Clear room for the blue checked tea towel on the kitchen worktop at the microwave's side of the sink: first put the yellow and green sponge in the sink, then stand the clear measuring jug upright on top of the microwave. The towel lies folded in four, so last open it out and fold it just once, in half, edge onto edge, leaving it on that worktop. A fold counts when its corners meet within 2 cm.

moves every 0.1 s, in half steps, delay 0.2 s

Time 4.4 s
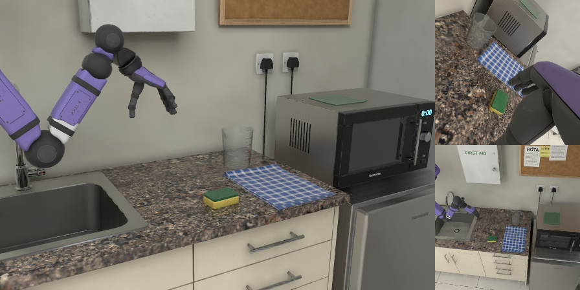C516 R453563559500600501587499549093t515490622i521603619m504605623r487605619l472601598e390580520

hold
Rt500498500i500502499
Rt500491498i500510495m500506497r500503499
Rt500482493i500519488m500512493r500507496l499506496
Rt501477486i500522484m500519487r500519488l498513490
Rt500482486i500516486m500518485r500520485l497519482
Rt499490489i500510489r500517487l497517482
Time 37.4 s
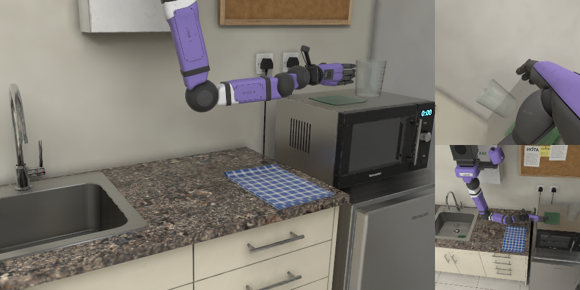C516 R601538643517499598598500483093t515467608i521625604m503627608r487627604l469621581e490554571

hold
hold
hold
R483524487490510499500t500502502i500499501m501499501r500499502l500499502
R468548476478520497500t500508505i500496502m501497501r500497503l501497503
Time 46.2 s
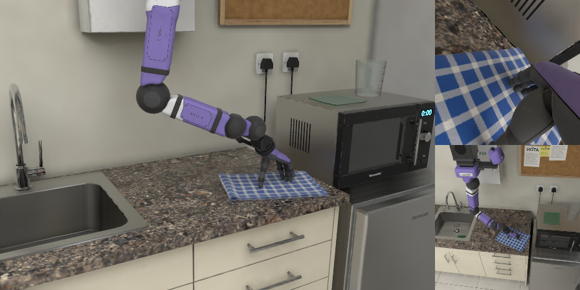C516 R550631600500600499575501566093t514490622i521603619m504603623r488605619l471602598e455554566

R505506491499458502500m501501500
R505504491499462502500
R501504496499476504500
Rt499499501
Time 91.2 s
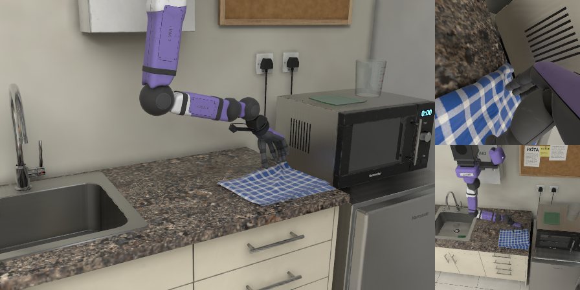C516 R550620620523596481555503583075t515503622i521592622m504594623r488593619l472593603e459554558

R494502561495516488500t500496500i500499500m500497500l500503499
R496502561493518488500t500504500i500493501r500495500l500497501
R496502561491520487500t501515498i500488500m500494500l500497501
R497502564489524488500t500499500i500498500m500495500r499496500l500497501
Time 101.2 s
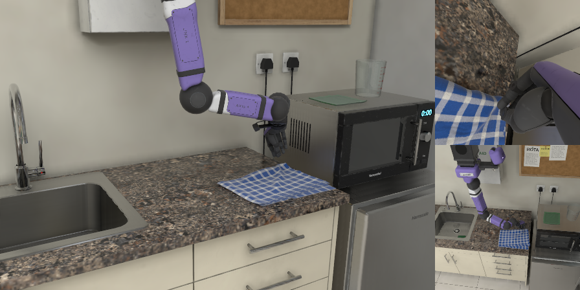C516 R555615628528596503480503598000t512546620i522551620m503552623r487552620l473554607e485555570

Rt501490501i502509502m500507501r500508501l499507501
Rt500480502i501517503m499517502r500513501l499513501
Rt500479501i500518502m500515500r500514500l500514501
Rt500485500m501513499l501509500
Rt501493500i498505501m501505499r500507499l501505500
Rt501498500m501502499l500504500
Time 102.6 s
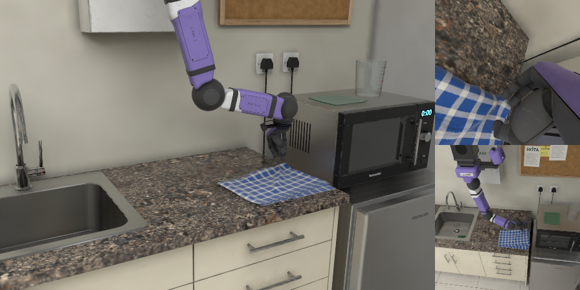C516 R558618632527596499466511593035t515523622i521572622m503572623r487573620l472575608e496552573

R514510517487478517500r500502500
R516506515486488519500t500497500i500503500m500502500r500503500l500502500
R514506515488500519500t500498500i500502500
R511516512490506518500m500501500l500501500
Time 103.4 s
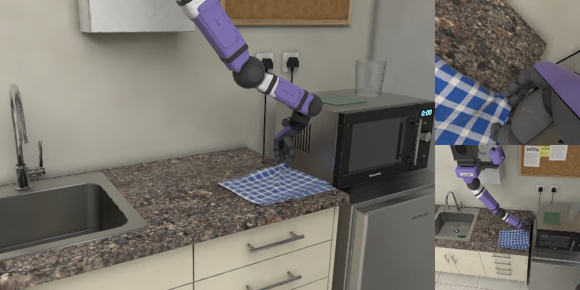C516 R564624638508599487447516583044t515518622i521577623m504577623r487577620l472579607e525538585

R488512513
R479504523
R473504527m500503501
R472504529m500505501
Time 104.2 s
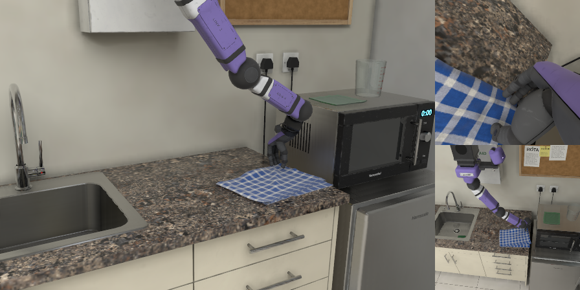C516 R558630645509599487447516583042t515518622i521576623m504574622r487577620l472579607e521539589

R498504499m500507502
hold
Rm500508502
R496504501t500503500i500498500m500503501r500494500l500494501
R495504503t501515497i499492499m500498500
R494504505499500502500t500505500i500495500m500497501l500496501
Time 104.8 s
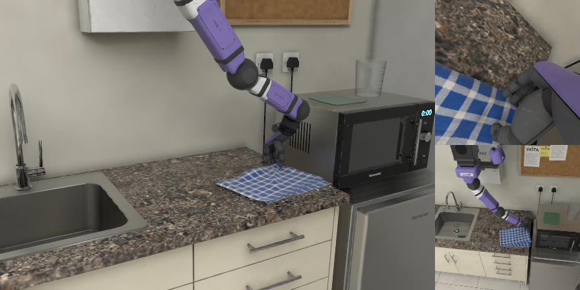C516 R557630646509599487447515583043t515518622i521577623m504575622r487577620l472579607e520540589

R494504505501500502500t500504499m500500501r500497500l501497500
R494504505503500503500t501512497i500493499m500498500r500496500l500497500
R495504503505502504500t500501501i500497500m500498501r500498500l500498500
R495504503508500507500t501507499i500496500m500500501r500496500l500497500
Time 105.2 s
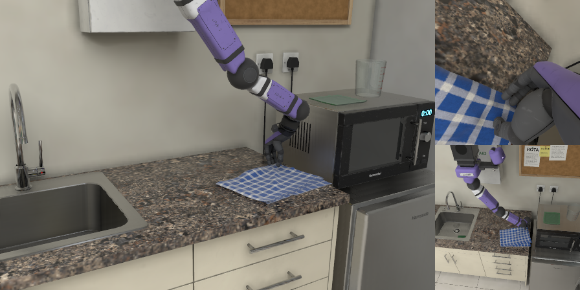C516 R556631647508599488447514583030t515526621i521572623m504570622r487571620l472573608e520539590

R496504501510500507500t502519493i500488498m500495500r500496500l500496500
R498506499512500508500t505535481i499479493m500491497r500495500l500495500
R499506498514500510500t504528485i499482494m500491497r500496500l500495500
R503502497512500508500t498480507i500509502m500505502r500502500l500502500
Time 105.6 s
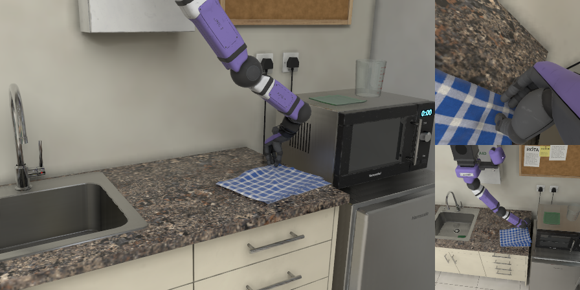C516 R555631648504600493446508584014t516536619i521565622m504565621r487567620l472569608e523538590

R502500499507500504500t498478509i501510503m499510505
Rt498485508i501508503m500508504r500499500l500499500
R501502498t499491504i501502501m500503503r500499500l500499500
R499504496t499496502i500497499m500501501r500495500l500495500
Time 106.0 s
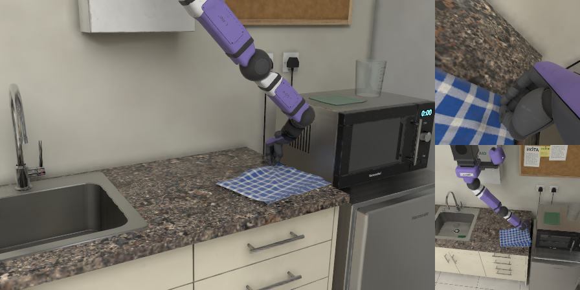C516 R555632648499600501446498584008t516539619i521563622m504562621r487566620l472568608e530533590

R499504496t501509497i499490498m500498499r500495500l500495500
R500504494t503523490i499484496m500494498r500495500
R500504494t505534480i499478493m500490496
R502502494i499483493
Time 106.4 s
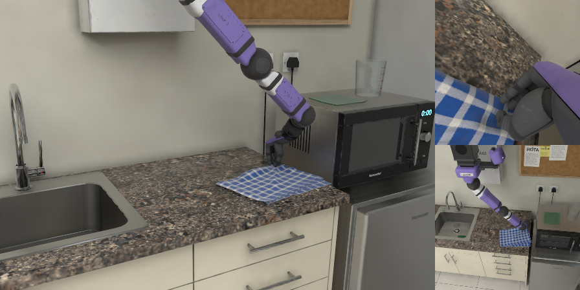C516 R556631648499600502446498584009t516538620i521562622m504563622r487562620l472564608e530532590

R502502494t504524483i499480492m500492497r500497500l501497500
Rt505523485
R501502498l500497500
Rt500492506i502500500m500502503r500494500l500494499
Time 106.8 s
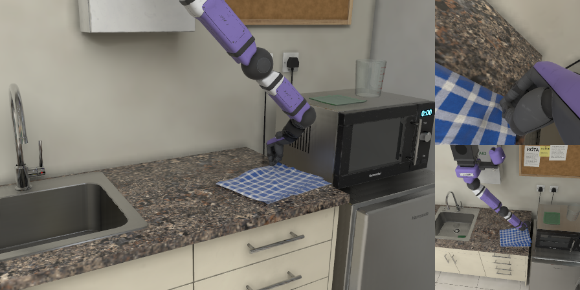C516 R556632647499600501446498584000t515552615i519558622m504555619r487559620l472561608e531532589

Rt500493506i502499500l500494499
Rm500501503r500494500
Rt500497503i501499500m500499502r500495500l500496499
Rt500498502i500496499m500498501l500497499
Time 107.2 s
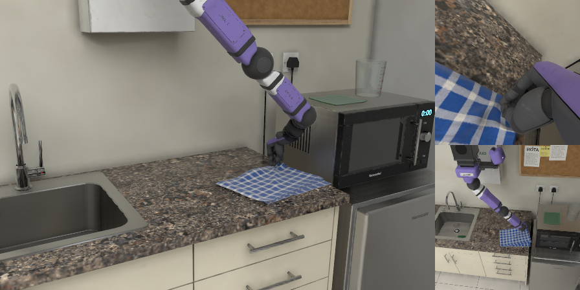C516 R556632647499600501446498584000t515549619i520559622m504555621r487553620l472555607e531532589

Rt500499502i500495499m500497501
Rm500497501l500499500
Rt499489502i499500500m500506501r500508500l500505501
R497506495t499477500i499506501m500514500r500518501l500516502
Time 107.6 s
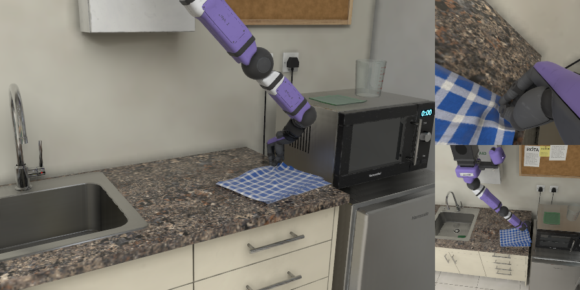C516 R556631647499600502446498584000t516549621i521559622m504553622r487548620l472550606e531532589

Rt499474500m500516500r500514500
Rt500475500i500505501m500516500r501508500l501508500
Rt500480501m500511500r500504499l500505500
Rm500503500
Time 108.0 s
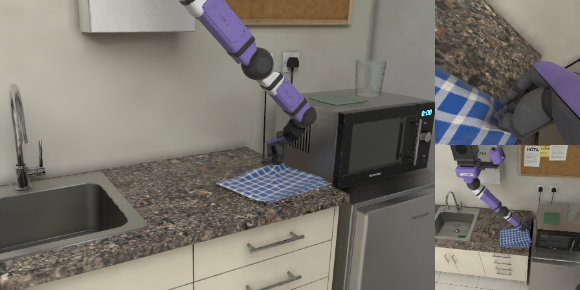C516 R556632647499600502446498584010t515537620i521563623m504561622r487562620l472563608e531532589

Rt500490502m500496501
Rt500494503m500494501
Rt500496503
Rt499498503m500498500
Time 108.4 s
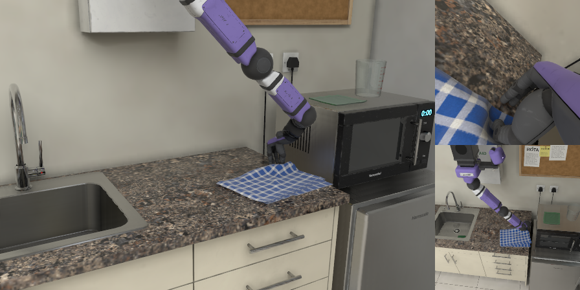C516 R557632647499600501446499584029t515523620i521565623m504570623r487566620l472567608e531532589

Rt499499503
Rt498499502
Rt498500502
Rt497500502
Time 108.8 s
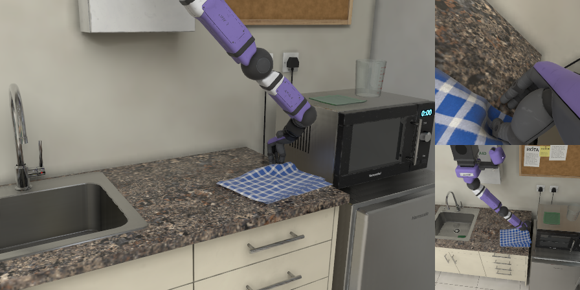C516 R557631647500600501446499584025t516525622i521565623m504565623r487566620l472568608e531532589

R492506498499502502500t497499501i500502500m500501500r500501500l500501500
R493502502489508507500t496499501
R493498504480510511500t496498500i500503500m500502500r500502500l500502500
R494492507479504502500i500502500m500502500
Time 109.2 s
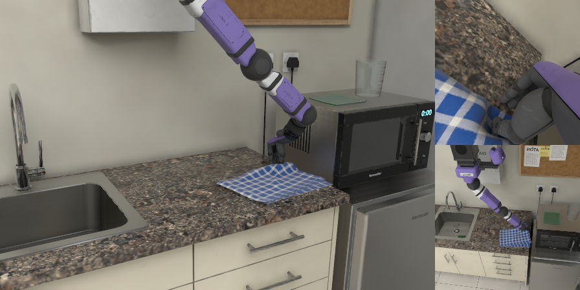C516 R557631646499600499447500585024t516526623i521566623m504566623r487566620l472568608e530533589

R495490503483496488500t499499500i500502500m500503500r500503500l500503500
R493494502492494479500t501500499
R498498501499498475500t502500499i500502500m500502500l501502500
R496498501503508476500i500502500m500502500r500502500l501502500
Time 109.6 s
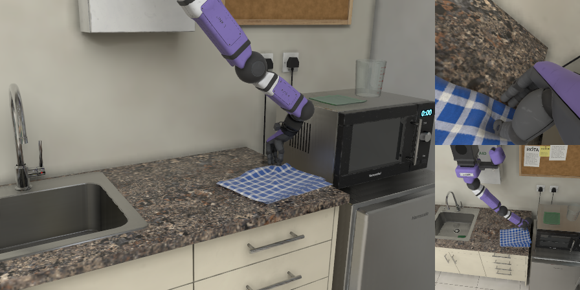C516 R556629647501599486449513585029t513524623i521568623m504568623r487569620l472571608e526535591

R496496501507518477500t501499500i500503500m500502500r500502500l500502500
R498496501508528481500t501498500m500502500r500502500l500502500
R498496499507534485500t500497500i500503500m500503500r501503500l500503500
R499494502507536490500
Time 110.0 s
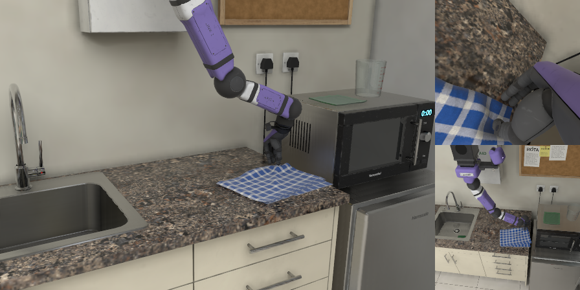C516 R556628647516598487458518589031t515524622i521571623m504571623r487571620l473573608e510546586

R498494499509536492500t500498500i500502500m500502500r500502500l500503500
R500494500510538495500t500498500i500502500m500502500r500502500
R500494500509538497500t500498500i500502500m500502500r500502500l500502500
R499494502509538498500t500498500i500502500m500502500r500502500l500502500
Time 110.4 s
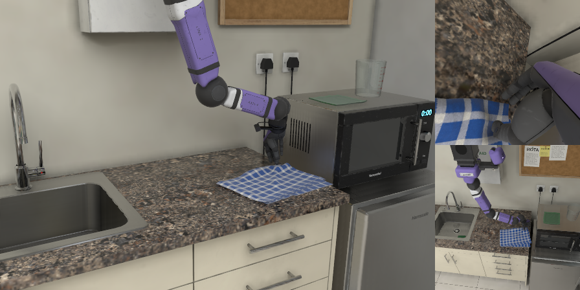C516 R556627647519597488484515597037t515522622i521573623m504574623r488574620l473576607e496552580

R499492502508538500500t500498500i500502500m500502500r500502500l500502500
R498492499508538502500t500497500i500502500m500502500r500502500l500502500
R498492499507538504500i500502500m500502500r500502500l500502500
R497494497507538504500t500497500i500503500m500503500r500503500l500503499
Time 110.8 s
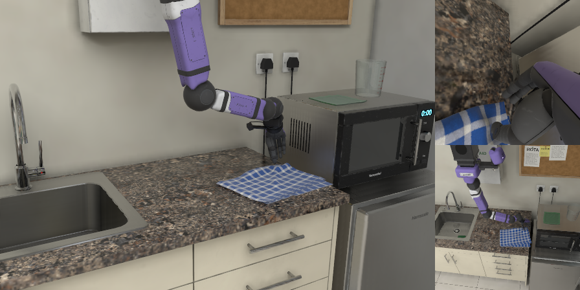C516 R555626647516598489511509599041t515519622i521576623m504576623r488576620l472578607e488554576

R497494497507536506500
R493496494507536506500t501497500i500503500m500503500r500503500l500503499
R495494496507536506500t501497500i500503500m500503500r500503500l500503499
R491496495506538508500
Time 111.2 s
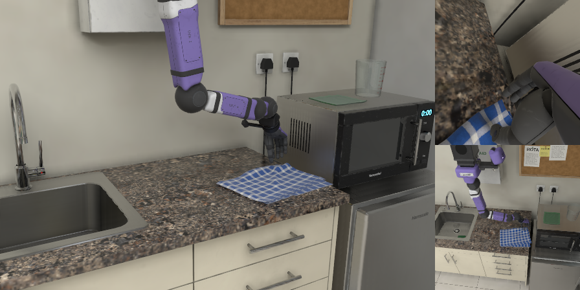C516 R554624647509599491536505593047t514517622i521579623m504579623r488579620l472581607e482555573

R493496494507536511500t500497500i500503500m500503500r500503500l500502499
R494496492507536511500
R494498492508534509500
R495498496505522504500
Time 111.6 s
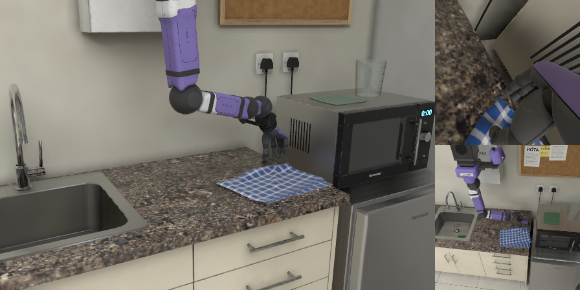C516 R553623646501600495559504581054t515513622i521582623m504582623r488583620l472584606e477555571

hold
hold
hold
R501502502496484499500
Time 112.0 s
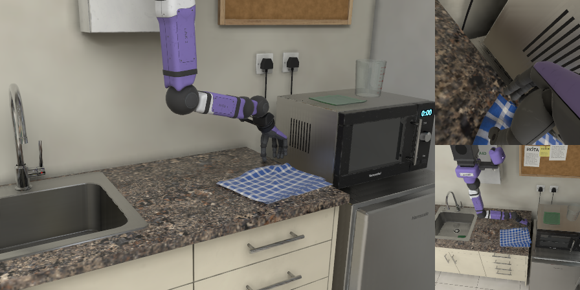C516 R552623645498600498569503572056t515512622i521583623m504583623r488583620l472584606e475555569

R503502503493470496500t500499500l500501500
R508500502492462493500
R504500501493462494500r500501500
R505500504493460494500
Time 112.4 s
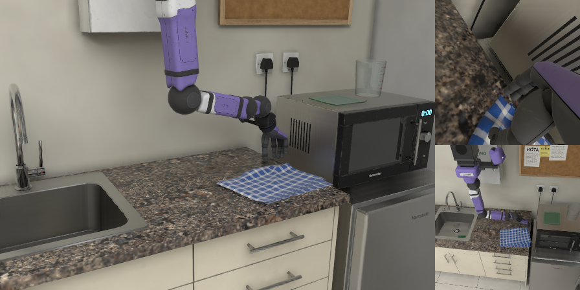C516 R552623645500600495559504581056t515512622i521583623m504583623r488583620l472585606e477555570

R504502501493460494500
R506502502495460494500
R504502501495462496500t500499500i500501500m500501500l500501500
R506500502495462496500
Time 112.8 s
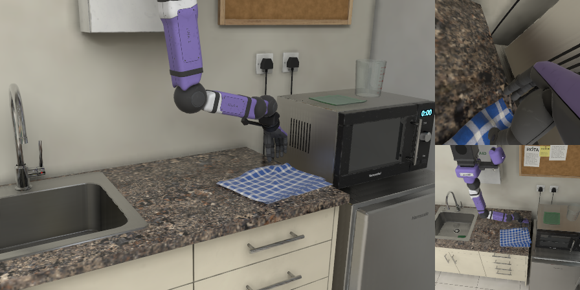C516 R553623646507599491534506594056t515512622i521583623m504583623r487584620l472585606e481555573

R504500501495462496500
R504500501495460496500
R504502501494460498500r500501500
R506500502496460499500
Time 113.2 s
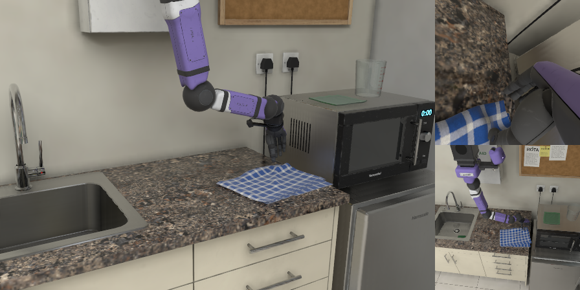C516 R555624646513599490508509599058t515511622i521584623m504584623r487584620l472586605e487554575

R504500501496462501500
R502500501495462503500
R504500501494460505500t500499500i500501500m500501500l500501500
R506500500497462510500
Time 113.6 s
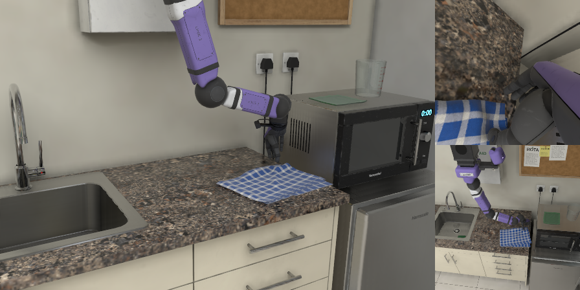C516 R555624646517598490480513597058t515511622i521584623m504584623r487585620l472586605e496552579

R508500502498464514500
R508500500498472520500
R508498500499480523500m500501500r500501500
R507498498506488521500
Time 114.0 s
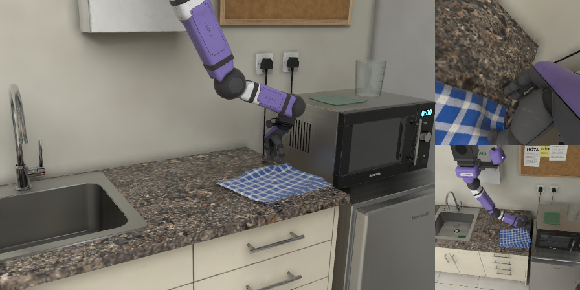C516 R556624646513599492454513588060t515510622i521585623m504585623r487585620l472586605e510546584

R504502499511492514500
R502522499508496507500
R501538502
R500538500502500501500
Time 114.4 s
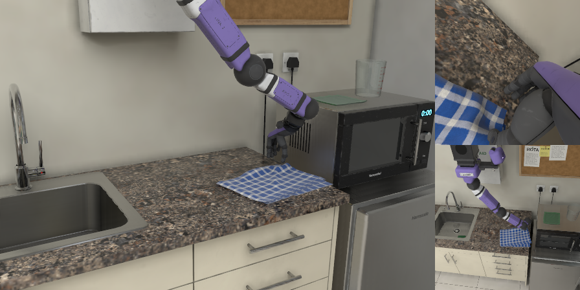C516 R558625646502600497446503584060t515510622i521585623m504586623r487586620l472587605e525537588

R500528500
hold
R500506500t500502500m500498500r500498500l500498501
R497506495i500499500
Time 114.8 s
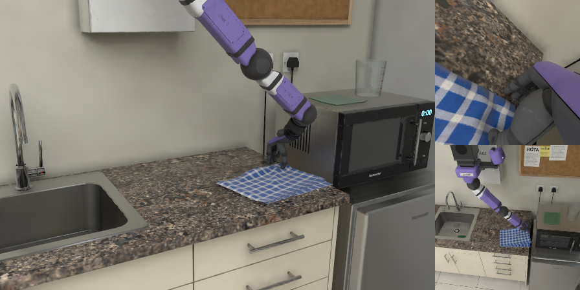C516 R558631647501600499445502584060t516510622i521585623m504586623r487586620l472587605e530532590

Rt499504500m500495500r500496500l500496501
R498504493500500500500
R498504491t499503500i500499499m500495499r500495500l500496501
R500504492i500498500m500497500
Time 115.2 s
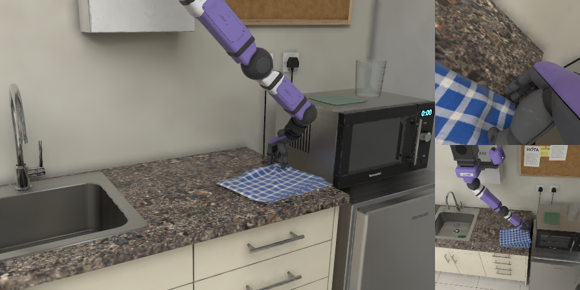C516 R558631646502600498445503584056t516512622i521584623m504582623r487583620l472583606e531532590

R502504494t500502501i500494500m500495500r500495500
R500504494t500501501l500497501
R500504492t499501501i500493500m500495500r500495500l500495501
R498504491500500500500t498501500i500498500m500497500
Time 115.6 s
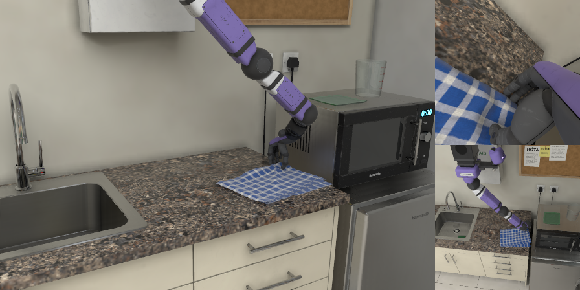C516 R559631645502600498445503584047t516516622i521580623m504577623r487578620l472580607e531532589

R498504493t499501501i500496500m500497500r500496500l500496500
R498504493t499501501i500496500
R500504494499500502500t500502501
Rt500505499i500494499m500497499r500496500l500497500
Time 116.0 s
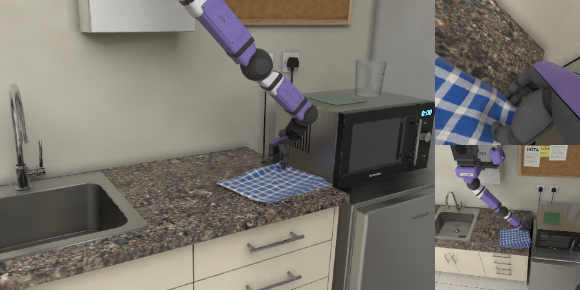C516 R559631644502600497445504583039t515520622i521575623m504573623r488573620l472575608e530533589

R497504497t501520494i500486497m500492498r500493500l500493501
Rt502529489i499481496m500489497
Rt502521493i500487497m500493498r500495500
Rt500504500i500496500m500496500r500495500l501495500
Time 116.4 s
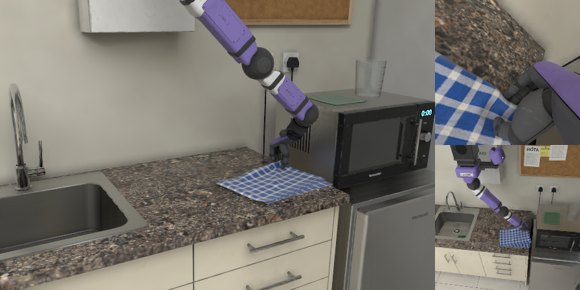C516 R560632644502600497445504583020t516531619i521565622m504568622r488568620l472570608e531532589

Rt499494504i500499501r500495500l501495500
Rt499492504i500500501m500500501r500496500l500495500
Rt499493503m500499501r500496500l500495500
Rt499494502r500496500
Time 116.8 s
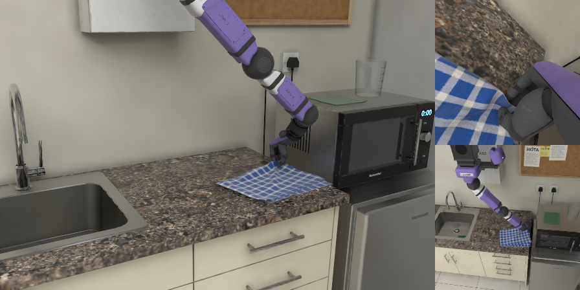C516 R559632644502600497445503583005t516540618i521559622m504562621r488562620l473564608e532531589

Ri500501501
Rt499495502l500499500
Rl500499500
hold
